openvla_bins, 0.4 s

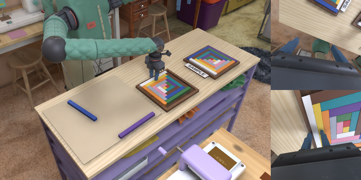R 105 -76 1488, 0 74 67, 64 52 -57, 29. L 294 -519 1600, 0 74 67, -64 52 -57, 110. Camera 983, 0 -74 -67

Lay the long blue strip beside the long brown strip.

92 116 87 128 153 151 68 128 128 128 128 128 128 255
